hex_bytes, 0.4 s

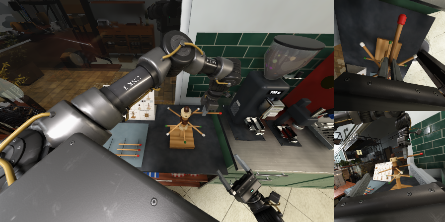R 266 518 145, -52 -24 82, 85 0 53, 110. L 218 498 425, -9 100 0, -3 0 -100, 9. Base. Camera 1610, 0 75 66, 100 0 0

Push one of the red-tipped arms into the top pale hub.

8008008008008008000007637FF812800800800FFF800800800
